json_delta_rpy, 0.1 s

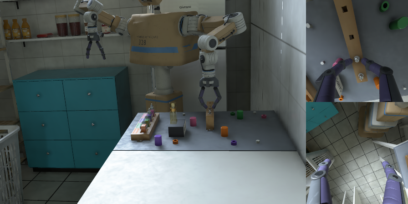R 308 -268 307, 0 0 -100, 0 100 0, 126, tips 0 -74 146, 0 74 147. L 297 507 91, 0 0 -100, -32 95 0, 21, tips 0 19 146, 0 -19 147. Base. Camera 1704 1317 581, -74 -61 -27, -62 78 -7

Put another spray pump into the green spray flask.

{"left": {"position": {"x": 0.1, "y": 0.1, "z": -1.5}, "grip": 0.09, "thumb": {"thumb_x": 0.0, "thumb_y": -0.9, "thumb_z": 0.0}}}
